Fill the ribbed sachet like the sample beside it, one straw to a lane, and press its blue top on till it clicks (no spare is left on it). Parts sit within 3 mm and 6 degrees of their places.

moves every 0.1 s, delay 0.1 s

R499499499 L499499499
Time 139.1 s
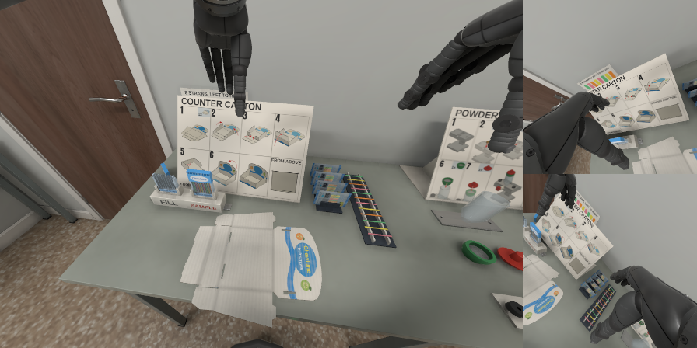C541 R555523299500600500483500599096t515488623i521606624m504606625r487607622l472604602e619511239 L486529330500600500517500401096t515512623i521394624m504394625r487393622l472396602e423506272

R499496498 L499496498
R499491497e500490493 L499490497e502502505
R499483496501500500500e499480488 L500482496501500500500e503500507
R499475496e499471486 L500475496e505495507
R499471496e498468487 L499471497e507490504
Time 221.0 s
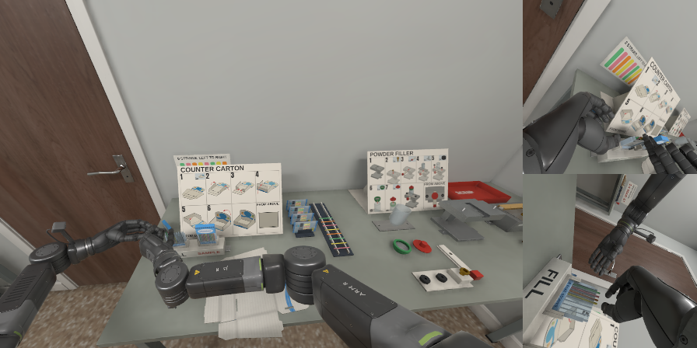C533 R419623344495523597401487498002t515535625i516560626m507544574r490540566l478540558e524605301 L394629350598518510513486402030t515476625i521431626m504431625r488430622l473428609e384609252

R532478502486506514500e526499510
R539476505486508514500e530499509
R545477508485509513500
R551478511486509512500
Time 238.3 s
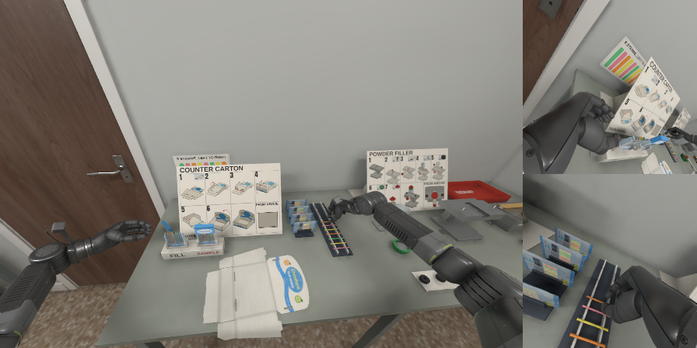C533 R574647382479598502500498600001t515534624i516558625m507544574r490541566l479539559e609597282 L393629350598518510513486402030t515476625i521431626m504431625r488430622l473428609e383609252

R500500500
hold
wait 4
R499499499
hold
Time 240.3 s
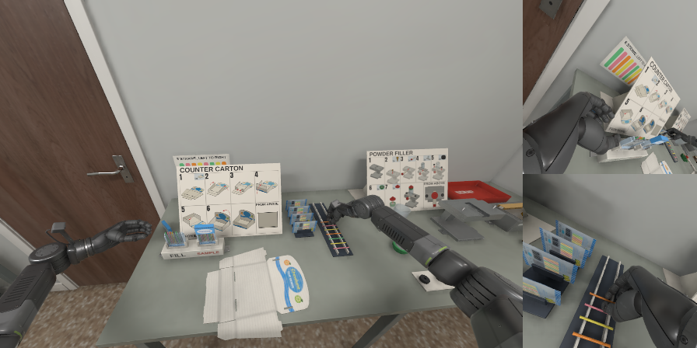C533 R574652382480598501500499600000t515538624i516556625m507544574r490541566l479539559e608598282 L394629350598518510513486402030t515476625i521431626m504431625r488430622l473428609e383609252

Rt500504500i500498500
Rt500503499i500497499
R500498499i500496498m500500497r500500498l500500498
R500492499t500505498i501494498r500500497
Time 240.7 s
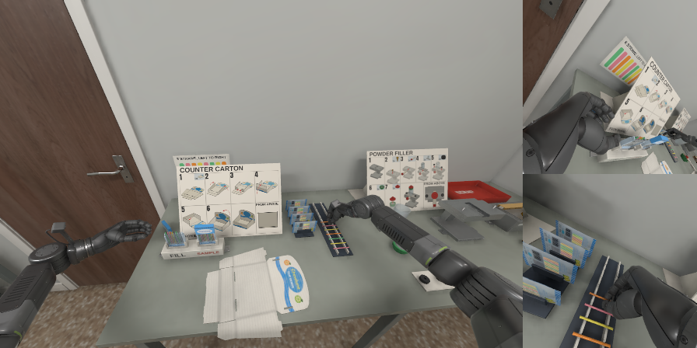C533 R574651382480598501500499600000t515539625i516555626m507544574r490541565l479539559e608598283 L393629350598518510513486402030t515476625i521431626m504431625r488430622l473428609e383609252

R499484499501500500500m500500497r500500497l500500497
R497473498504497500500i501495499m500500497r500500497e510488497
R494466495507493499500t501505499r500501498l500501498
R489461491511489499500
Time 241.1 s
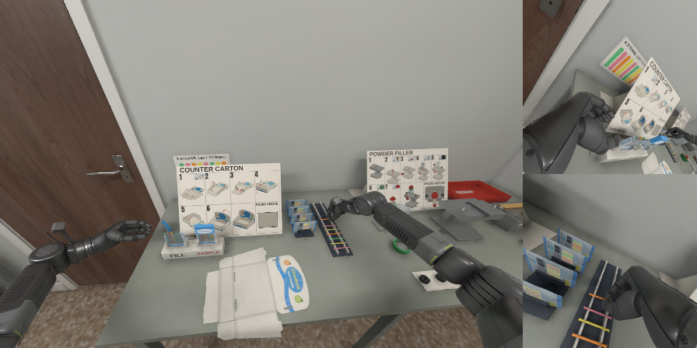C533 R573645382480598504497496600000t515539624i516554626m507544570r490541562l479539556e609596282 L394629350598518510513486402030t515476625i521431626m504431625r488430622l473428609e383609252

R483460488514486498500
R476461485515485497500
R470464483515485496500
R464469480515485495500
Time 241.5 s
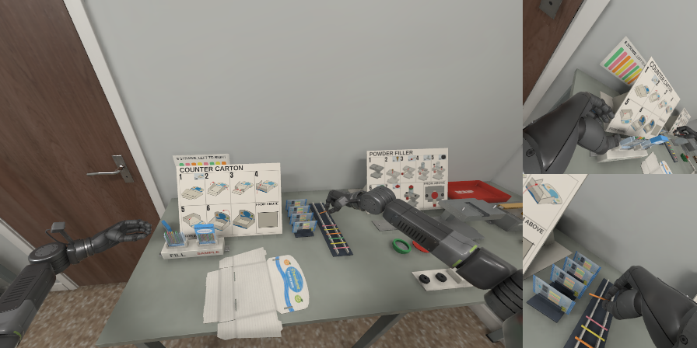C533 R566630378482597517479479596000t515540625i517554626m507544569r490541561l478540555e615591277 L393629350598518510513486402030t515476625i521431626m504431625r488430622l473428609e383609252

R459473478515485494500
R454476476515486494500
R450480475515487493500
R446483474515487493500
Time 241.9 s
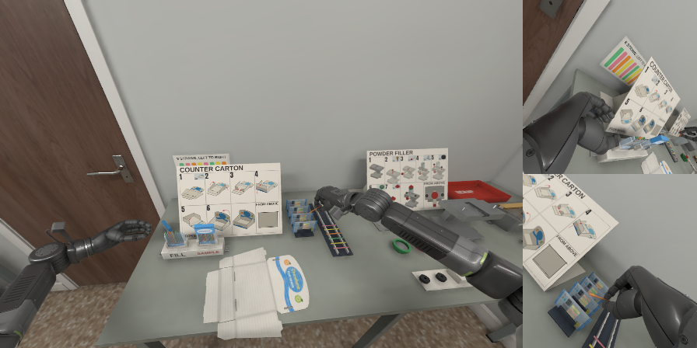C533 R550620371485593533460464584000t515540625i517554626m507544569r490541561l478540555e618589274 L394629350598518510513486402030t515476625i521431626m504431625r488430622l473428609e383609252

R444486474515487492500
R444489474514488492500
R443491475514488492500
R442494476513489492500
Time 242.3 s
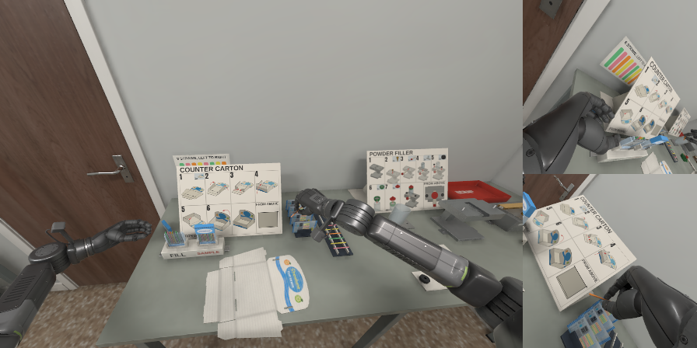C533 R529615362488587548443454568000t515540625i517554626m507544569r490541561l478540555e613596277 L394629350598518510513486402030t515476625i521431626m504431625r488430622l473428609e383609252

R442495477513489492500
R441496478513490492500
R441497479513490492500e459524518
R440499480513491491500e456522518
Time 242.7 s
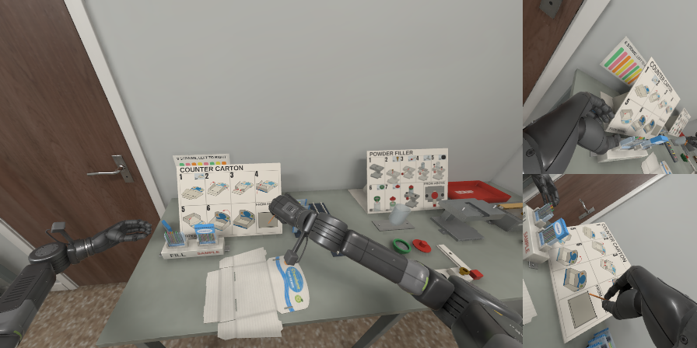C533 R507613354490579561429451551000t515540625i517554626m507544569r490541561l478540555e601607283 L394629350598518510513486402030t515476625i521431626m504431625r488430622l473428609e383609252

R441499481513491491500e454519517
R441501482514492491500e451519516
R441500483514492491500
R441501485514492490500
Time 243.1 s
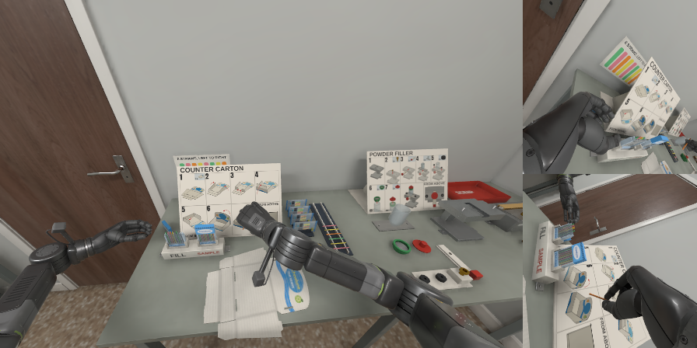C533 R487613349491569571419453536000t515540625i517554626m507544569r490541561l478540555e584615290 L394630350598518510513486402030t515476625i521431626m504431625r488430622l473428609e383609252

R441500487514492490500
R441502489515493489500
R441502490516493489500
R441503492516493488500e449496509
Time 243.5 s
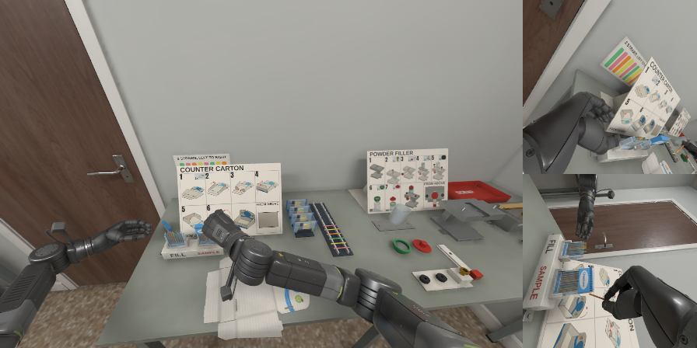C533 R461613344493554584410461517000t515540625i517554626m507544569r490541561l478540555e564619294 L394629350598518510513486402030t515476625i521431626m504431625r488430622l473428609e384609252

R444502495516494488500e451492509
R449502498517495488500e455490507
R454503500517496488500e458490505
R461504503517497487500
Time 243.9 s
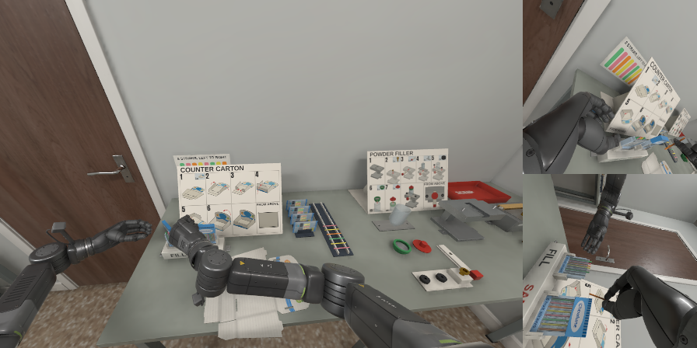C533 R440614343494536593403475503000t515540625i517554626m507544569r490541561l478540555e545617297 L394630350598518510513486402030t515476625i521431626m504431625r488430622l473428609e384609252

R469505505515498487500
R479504507510499491500e478489503
R487503507e486489505
R495502505e494490506
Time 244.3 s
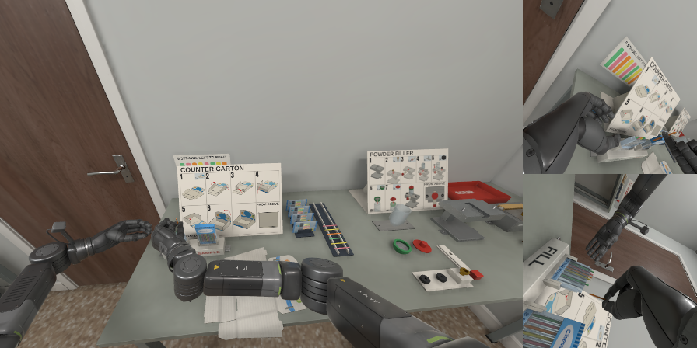C533 R429616346496520598401489498000t515540625i517554626m507544569r490541561l478540555e533613299 L394629350598518510513486402030t515476625i521431626m504431625r488430622l473428609e384609252

R498501502t502505499m500500499e497492506
Re499495504
hold
hold
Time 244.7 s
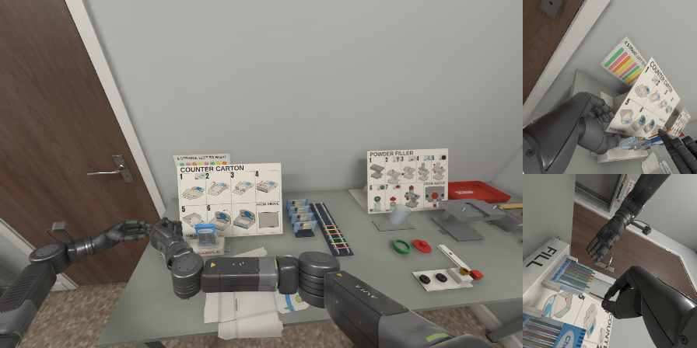C533 R427616347496520598401489498000t516540625i517554626m507544568r490541561l478540555e531610301 L394629350598518510513486402030t515476625i521431626m504431625r488430622l473428609e384609252

hold
hold
R502499500
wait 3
R502499498501500497500e499494504
R503501497501500494500e498489507
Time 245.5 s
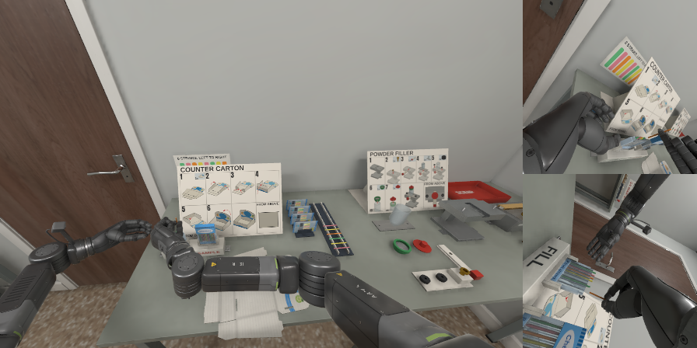C533 R427616347496520598401489498000t516540625i517554626m507544568r490541561l478540555e532610301 L394629350598518510513486402030t515476625i521431626m504431625r488430622l473428609e384609252

R502502498501500494500
R501504499e498492505
R501506499e498496502
R502507499
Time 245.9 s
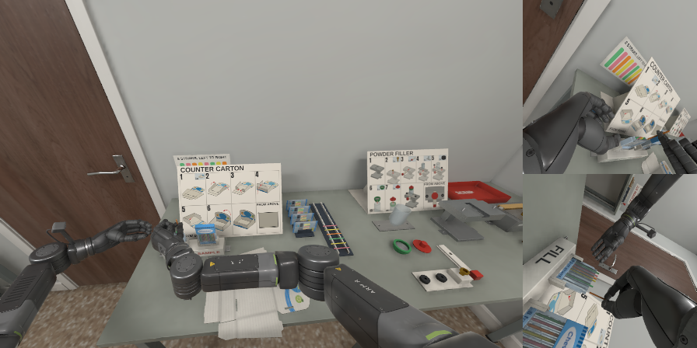C533 R428618347497520598400495498000t516540625i517554626m507544568r490541561l478540555e531607303 L394630350598518510513486402030t515476625i521431626m504431625r488430622l473428609e384609252

R502508500
R501510499
R501510499
R500510498
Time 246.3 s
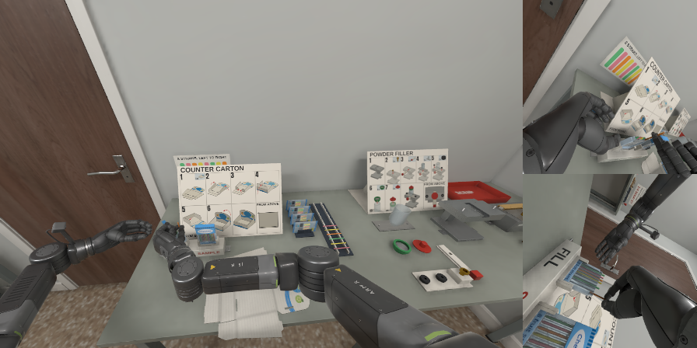C533 R428622347497520598400495498000t516540625i517554626m507544568r490541561l478540555e531607303 L394630350598518510513486402030t515476625i521431626m504431625r488430622l473428609e384609252

R501507499
R501504499t500505498
hold
hold
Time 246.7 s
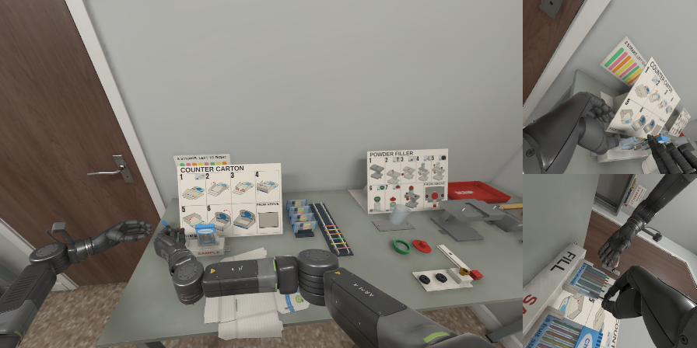C533 R428625347497520598400495498000t516540625i517554626m507544568r490541561l478540555e531609302 L394630350598518510513486402030t515476625i521431626m504431625r488430622l473428609e384609252

hold
Rt500504499i500497499
Rt500501500i500499500
Rt500499500i500501500
Rt500499500i500501500
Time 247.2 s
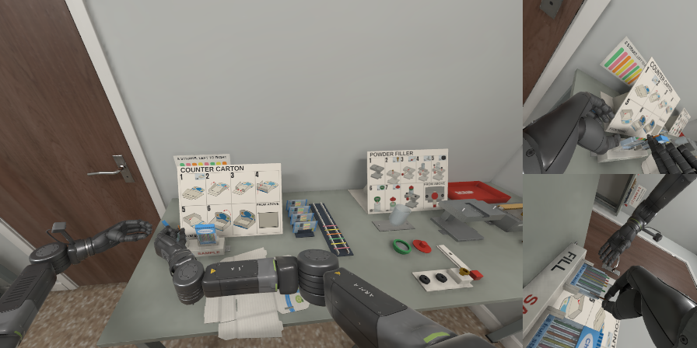C533 R428625347497520598400495498000t516539625i516555626m507544568r490541561l478540555e531609301 L394630350598518510513486402030t515476625i521431626m504431625r488430622l473428609e384609252

Rt500498500i500502500
Rt500497500i500503500
Ri500503500
Rt500498500m500500502r500500502l500500502
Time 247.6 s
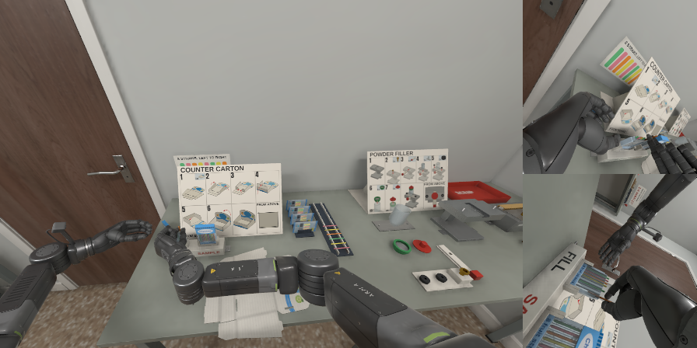C533 R428625347497520598400495498000t515537625i516557626m507544568r490541561l478540555e531609302 L394630350598518510513486402030t515476625i521431626m504431625r488430622l473428609e384609252

Rm500499504r500499503
Rr500499503
R502499499499500501500m500500503l500500502
R503496494497500504500r500500502
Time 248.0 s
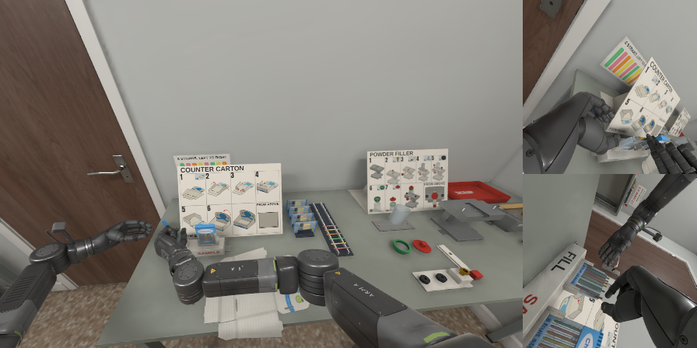C533 R428625347497520598400495498001t515535625i516559626m507543572r490540564l478540557e531609302 L394630350598518510513486402030t515476625i521431626m504431625r488430622l473428609e384609252

R507492490494501507500m499500502
R513487486491502511500l501499501
R520484486488504513500m500500501
R529483488486505515500
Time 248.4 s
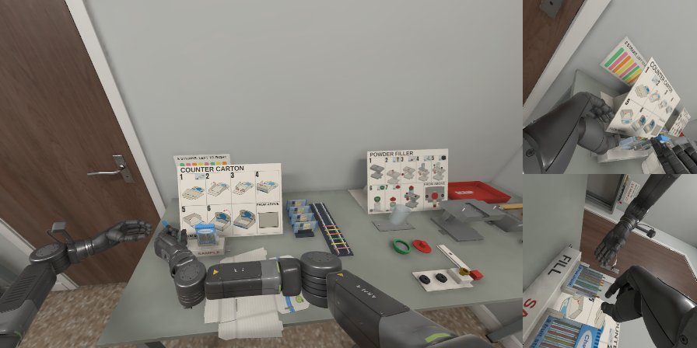C533 R430623344496526596401487500001t515535625i516559626m506543574r490540565l478540559e534610301 L394630350598518510513486402030t515476625i521431626m504431625r488430622l473428609e384609252

R535482491486507515500e526509498
R543482495486508514500e530508498
R548482497486509513500e533507497
R554483500486510513500e537507495
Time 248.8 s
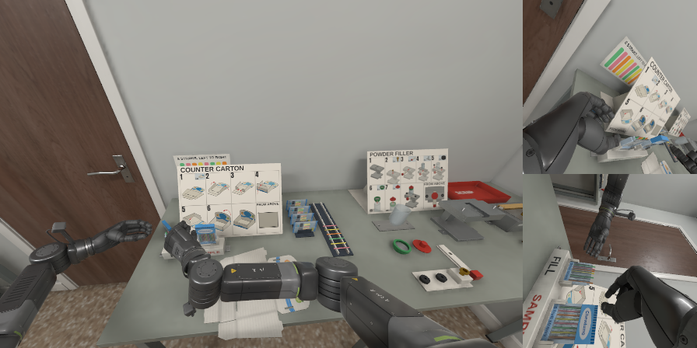C533 R442617340497543590406469512001t515535625i516559626m506543574r490540566l479539559e544614300 L394630350598518510513486402030t515476625i521431626m504431625r488430622l473428609e384609252

R558485503487511513500e539506494
R560487507487511512500
R560490510487511511500
R560492512488511511500
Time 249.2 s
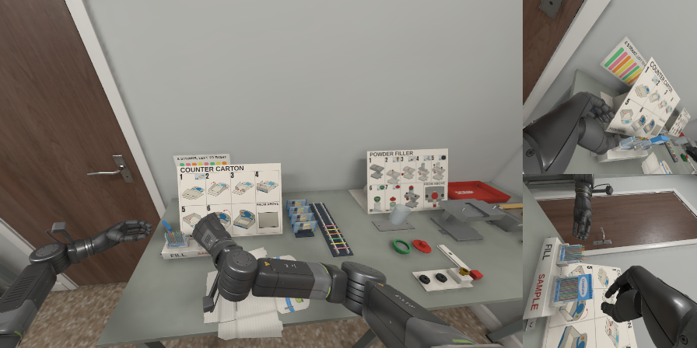C533 R460613340499556583413458528001t515535625i516559626m506543574r490540566l479539559e559617298 L394630350598518510513486402030t515476625i521431626m504431625r488430622l473428609e384609252

R561495513488511511500e546496489
R561497514489510510500
R560498516489510510500
R559501517489510510500
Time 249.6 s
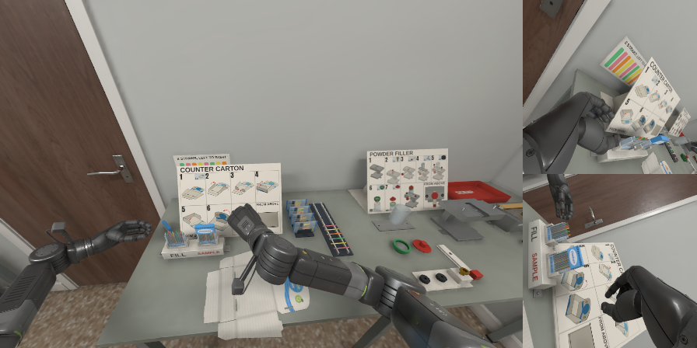C533 R486611345501570571427452548001t515535625i516559626m506543574r490540566l479539559e577615293 L394629350598518510513486402030t515476625i521431626m504431625r488430622l473428609e384609252

R560502518489510510500
R559504518489510510500e547481480
R559506519489510510500
R558509520488510510500
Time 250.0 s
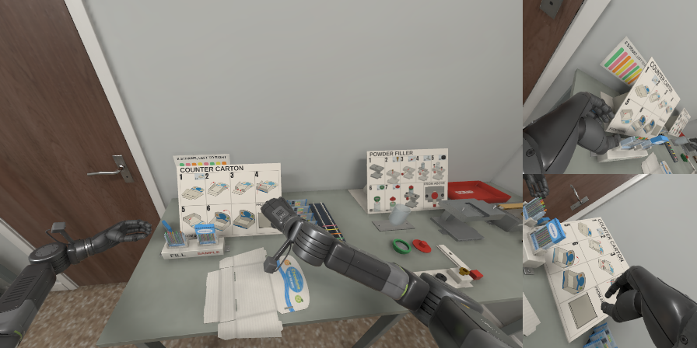C533 R508612351499580560441451564001t515535625i516559626m506543574r490540566l479539559e595610286 L394630350598518510513486402030t515476625i521431626m504431625r488430622l473428609e383609252

R559511521488510510500
R558513521487510510500
R557514522487511510500
R555516522487511510500
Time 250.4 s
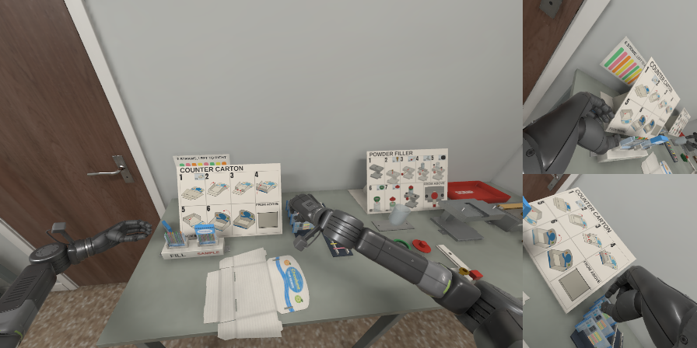C533 R527616358495587549454455577001t515535625i516559626m506543574r490540566l479539559e609602277 L394630350598518510513486402030t515476625i521431626m504431625r488430622l473428609e383609252

R554519522486511510500
R553522523485511510500
R550523522485511509500e509484498
R547525521484511508500e504489503
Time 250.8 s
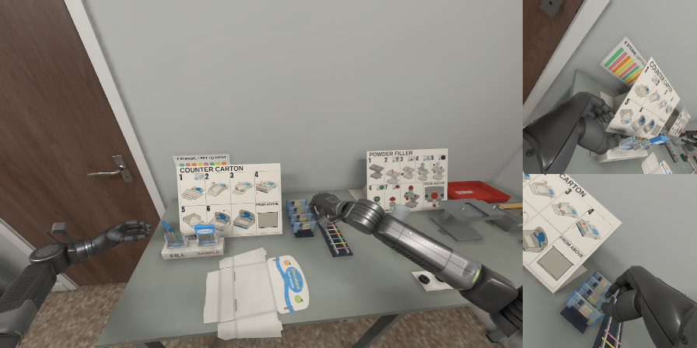C533 R550624367488594531474467591001t515535625i516559626m506543574r490540566l479539559e616595273 L394630350598518510513486402030t515476625i521431626m504431625r488430622l473428609e383609252

R543526519484511507500
R537528517483512505500
R531528515484512503500
R524528512487509502500
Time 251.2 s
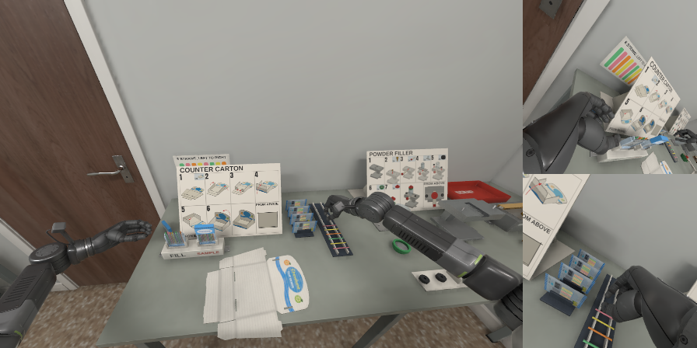C533 R567635374481597513491485598001t515535625i516559626m506543574r490540566l479539559e616592275 L394629350598518510513486402030t515476625i521431626m504431625r488430622l473428609e383609252

R518527508492506501500
R511523504
R506516502
R502508500
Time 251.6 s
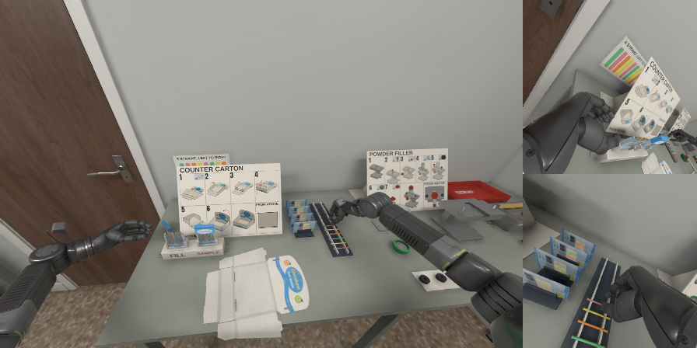C533 R574645377480598502500498600001t515535625i516559626m506543574r490540566l479539559e613595278 L394630350598518510513486402030t515476625i521431626m504431625r488430622l473428609e383609252

R501503500
hold
R500500499
hold
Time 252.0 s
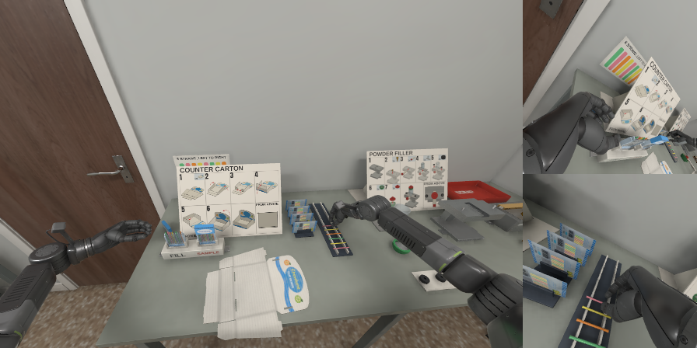C533 R575648377480598502500498600001t515535625i516559626m506543574r490540566l479539559e612596278 L393629350598518510513486402030t515476625i521431626m504431625r488430622l473428609e383609252

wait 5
R499498499
hold
hold
hold
R500503498
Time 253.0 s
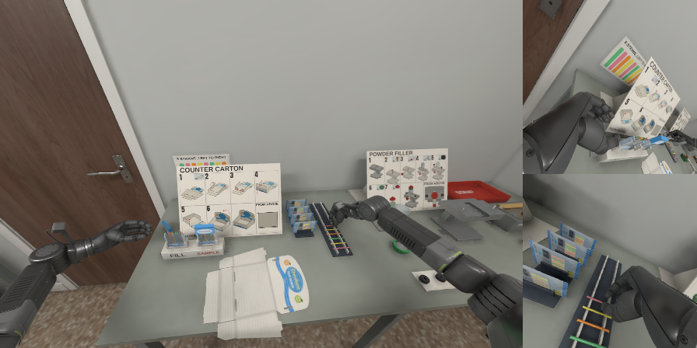C533 R575648377480598502500498600001t515535625i516559626m506543574r490540566l479539559e612597278 L394629350598518510513486402030t515476625i521431626m504431625r488430622l473428609e383609252

R500507498
R500509497
R500507498
R500504499
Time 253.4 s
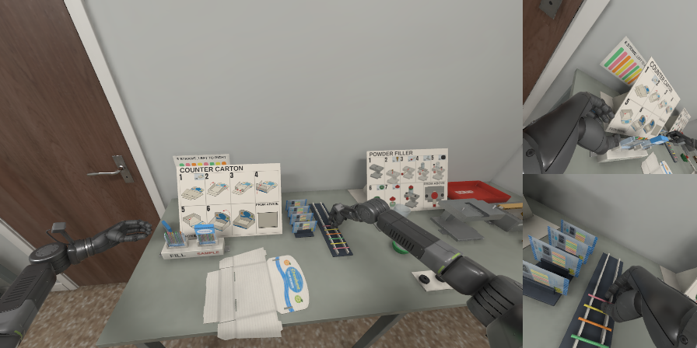C533 R575651377480598502500498600001t515535625i516559626m506543574r490540566l479539559e612597278 L394629350598518510513486402030t515476625i521431626m504431625r488430622l473428609e383609252

hold
hold
Rt500504500i500496500
Rt499506500i500494500
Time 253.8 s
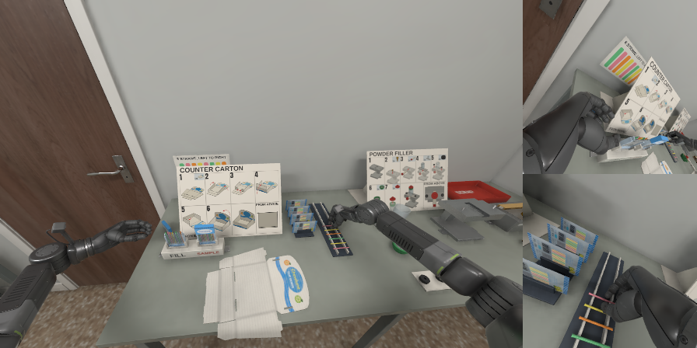C533 R575652377480598502500498600001t515535625i516559626m506543574r490540566l479539559e611598278 L394629350598518510513486402030t515476625i521431626m504431625r488430622l473428609e383609252

Ri500493500
Rt500503499
Rt501505498i501493498m500500498r500500499l500500499
Rt501506498i501495498m500500497r500500497l500500498
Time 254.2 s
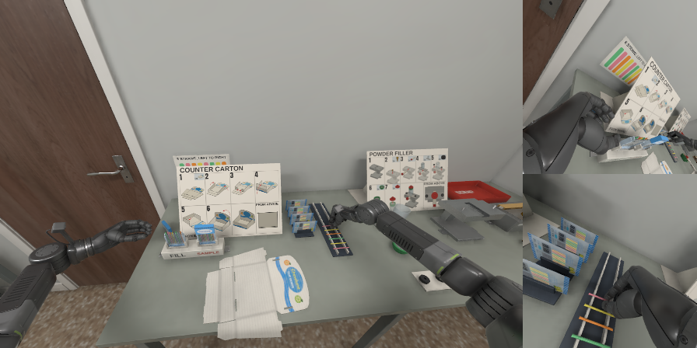C533 R575652377480598502500498600000t515538625i516553626m506543574r490540566l479539559e611598278 L394629350598518510513486402030t515476625i521431626m504431625r488430622l473428609e383609252

R500498499t501506498i501497498m500500497l500500497
R499492499m500500497r500500497
R499484498501499500500m500500497r500501498l500501498
R497473496504497500500
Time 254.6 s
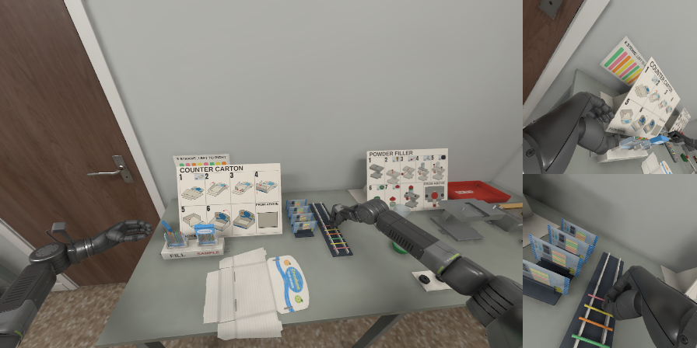C533 R574651377480598502500498600000t515538625i517551626m506544571r490540562l479539556e612598278 L394629350598518510513486402030t515476625i521431626m504431625r488430622l473428609e383609252

R495466493507494500500
R490459489511490499500
R483455486514488497500
R474455482516487495500
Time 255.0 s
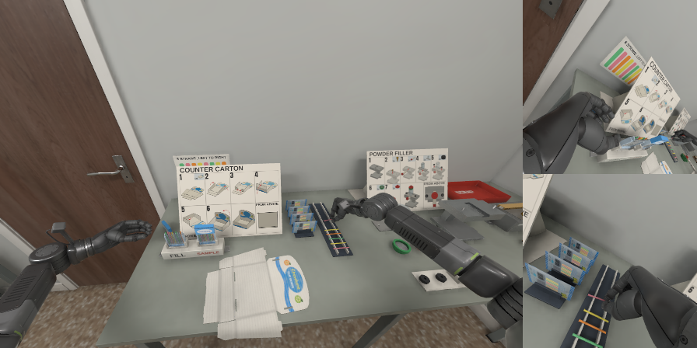C533 R572637375480597511491487599000t515538625i517551625m506543569r490541561l479540555e616593275 L394629350598518510513486402030t515476625i521431626m504431625r488430622l473428609e383609252

R467459478517486494500
R460464475516486493500
R454469474515487493500
R449475474515488492500
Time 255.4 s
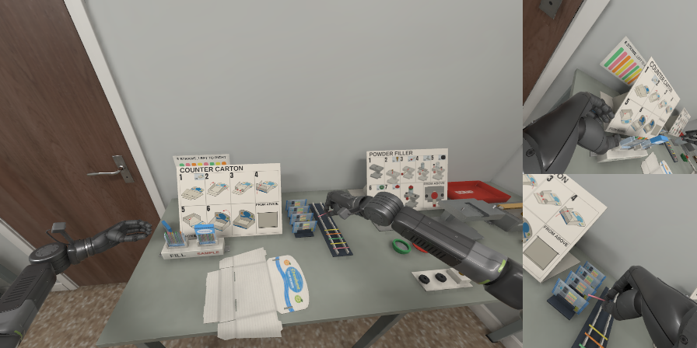C533 R561624368485595526474470592000t515538625i517551625m506543569r490541561l479540555e621588270 L393629350598518510513486402030t515476625i521431626m504431625r488430622l473428609e383609252

R445479475515488492500
R443484476514488491500
R442487478513488491500
R442490479512489491500e473527521
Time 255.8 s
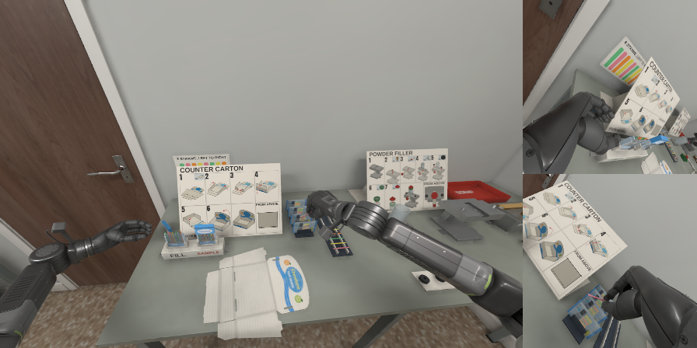C533 R538615359491589544454457578000t515538625i517551625m506543569r490541561l479540555e618593272 L394629350598518510513486402030t515476625i521431626m504431625r488430622l473428609e383609252

R440492480512489491500e467528524
R440494481512490491500e462528525
R439495482512490491500
R440497483512490491500
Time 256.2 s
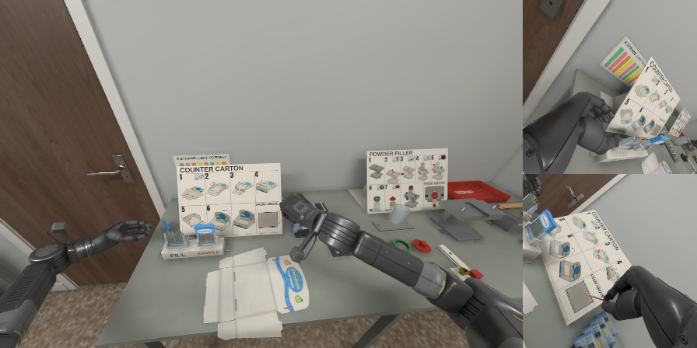C533 R516612352494582557439452563000t515538625i517551625m506543569r490541561l479540555e606604280 L394629350598518510513486402030t515476625i521431626m504431625r488430622l473428609e383609252

R439498484513490491500
R439500486513490491500
R439501487513490491500
R439501488513490490500e450511518
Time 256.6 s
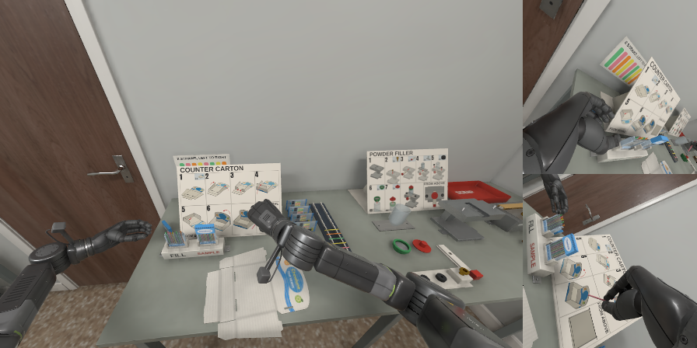C533 R492611347496572569425452546000t515538625i517551625m506543569r490541561l479540555e587614288 L394629350598518510513486402030t515476625i521431626m504431625r488430622l473428609e383609252

R440501489513491490500e451506517
R440502490513491490500
R440503491514491490500
R440504493515491489500
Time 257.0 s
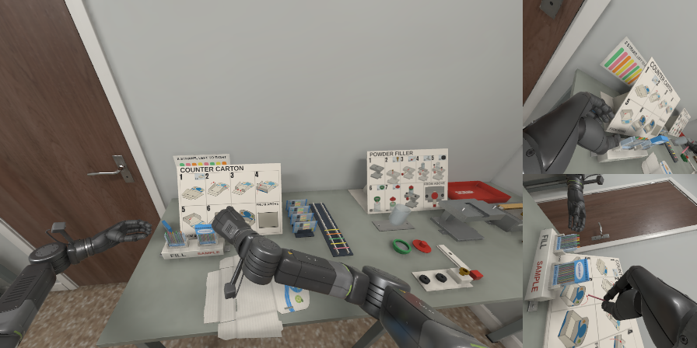C533 R468612344496560580414457528000t515538625i517551625m506543569r490541561l479540555e568617295 L394630350598518510513486402030t515476625i521431626m504431625r488430622l473428609e384609252

R440504494515491489500
R442504496515491488500e453491510
R444504497516492488500e454488509
R449504500516493487500e457486507
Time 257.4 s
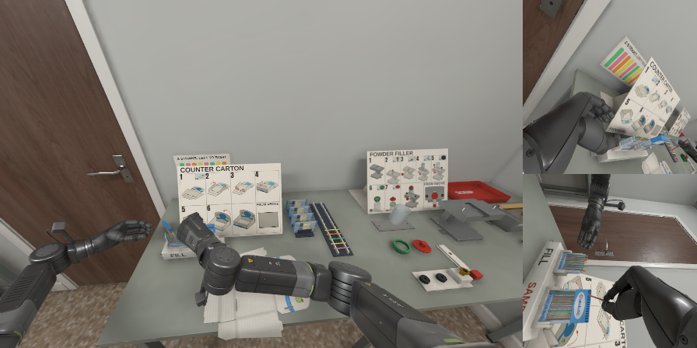C533 R445613343495544590406467511000t515538625i517551625m506543569r490541561l479540555e549616298 L394629350598518510513486402030t515476625i521431626m504431625r488430622l473428609e384609252

R454505501516494487500e459487504
R461505503515496486500e464482505
R468506504514497487500e468476509
R477505506509498491500e476476510
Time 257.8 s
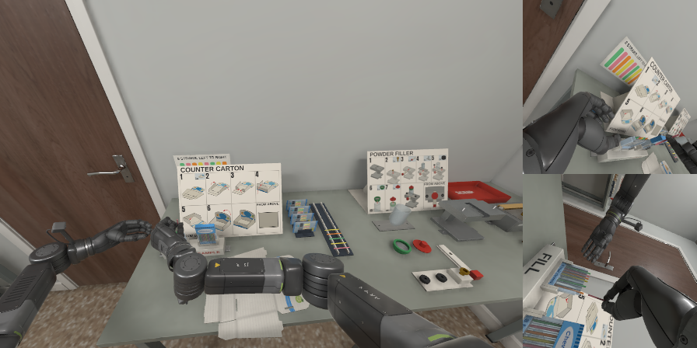C533 R428615344495525597401484499000t515538625i517551625m506543569r490541561l479540555e534611301 L394630350598518510513486402030t515476625i521431626m504431625r488430622l473428609e384609252

R486505506504499496500e484483507
R494503504e491489504
R498500502e495492504
Re498494503
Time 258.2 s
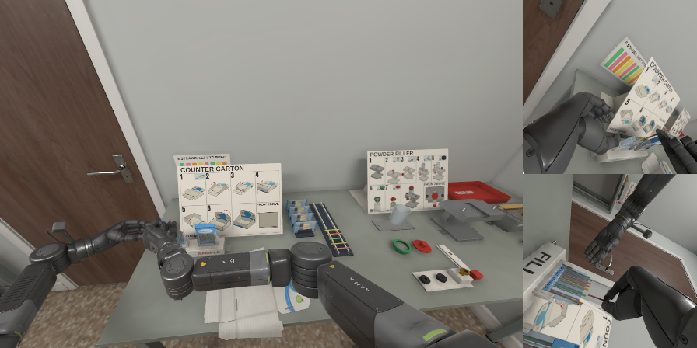C533 R422616346496520598400490497000t515538625i517551625m506543569r490541561l479540555e527604303 L394630350598518510513486402030t515476625i521431626m504431625r488430622l473428609e384609252

hold
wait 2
R502499499
R502499499500500501500
R501500499500500503500
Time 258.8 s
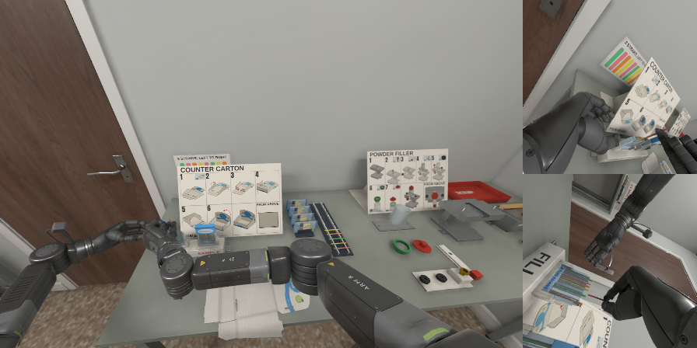C533 R422616347495520598401490497000t515538625i517551625m506543569r490541561l479540555e527602304 L394630350598518510513486402030t515476625i521431626m504431625r488430622l473428609e384609252

R501501499499500504500
R501504499
R501505499
R501506499
